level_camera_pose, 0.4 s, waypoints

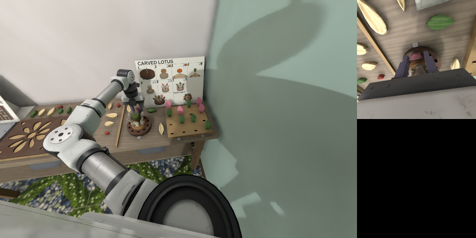R -249 524 513, 2 100 -7, 99 -1 14, 37. Base. Camera 1391, 0 76 65, 100 0 0
R438631378502600493599499514037 B500500500

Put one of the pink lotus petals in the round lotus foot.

R438632378501600494599500514052
